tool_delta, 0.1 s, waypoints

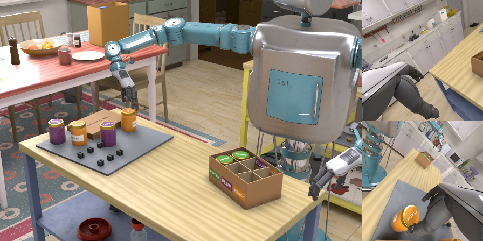R -214 719 1828, 0 100 -1, 50 -1 -86, 49, tips 15 3 125, 15 91 126, 6 44 74. L 394 681 1099, -22 96 15, 83 11 54, 84, tips 15 3 124, 21 -96 125, 4 -96 125. Base. Camera 854, 0 40 92, 100 -1 0

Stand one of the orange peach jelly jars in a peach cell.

R499498501501500500499t500501500i500500500m500500499 L499500499500500500499t500500500i500501500m500500500 B500500500
